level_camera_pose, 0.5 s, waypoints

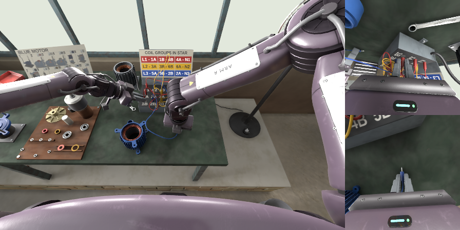R 26 573 320, 2 99 14, 98 1 -18, 9. L -143 514 459, 63 70 33, -46 0 89, 9. Base. Head 2 55. Camera 590, 0 82 58, 100 0 0
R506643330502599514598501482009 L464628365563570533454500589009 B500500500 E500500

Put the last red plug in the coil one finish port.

R507644330502599514598501482024 L464629365562571533453500588000
